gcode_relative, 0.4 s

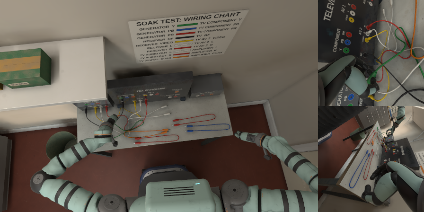R 344 -405 124, 39 -12 -91, 29 96 0, 8, tips 15 24 90, 15 54 92, 5 36 62. L 488 276 94, 17 34 -93, -83 55 5, 2, tips 15 -28 90, 15 -48 91, 6 -37 54. Base. Camera 225 44 1218, 28 -3 -96, -11 -99 0

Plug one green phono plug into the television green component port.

T1 G91 G1 X0.0 Y0.0 Z0.0 A0.0 B0.0 C0.0 S8.3
T2 G91 G1 X12.0 Y-19.3 Z11.3 A-0.7 B-0.5 C-16.1 S0.0
T2 M100 (thumb) 0.8 -2.3 -0.7
T2 M100 (index) 0.5 2.1 -0.9
T2 M100 (middle) 0.0 -1.0 -0.9
